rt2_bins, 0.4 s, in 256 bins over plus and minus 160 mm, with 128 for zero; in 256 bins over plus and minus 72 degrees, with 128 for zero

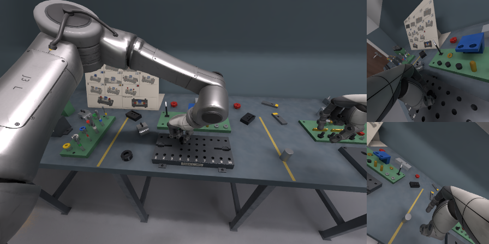R 460 -381 185, 0 0 -100, 100 0 0, 20, tips 14 25 134, 17 75 135, 7 47 80, -11 43 71. L 510 43 63, 0 0 -100, -50 -87 0, 4, tips 16 -38 135, 16 -69 135, 7 -48 71, -11 -46 63. Base. Head 5 40. Camera 139 5 464, 76 7 -65, 9 -100 0

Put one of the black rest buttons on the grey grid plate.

0 128 128 128 128 128 128 207 128 128 128 128 128 128 128 128 128 128 128 128 128 128 125 128 128 128 255 128 128 128 128 128 128 128 128 128 128 128 128 128 128 128 128 128
